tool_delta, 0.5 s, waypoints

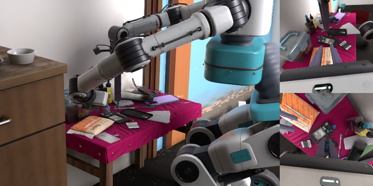R -75 624 1777, 0 100 0, 2 0 100, 13. L -127 626 1650, 25 57 78, 95 0 -30, 30. Base. Camera 706, 1 32 95, 100 -2 0

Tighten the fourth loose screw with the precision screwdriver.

R500500510500500504487 L500500500
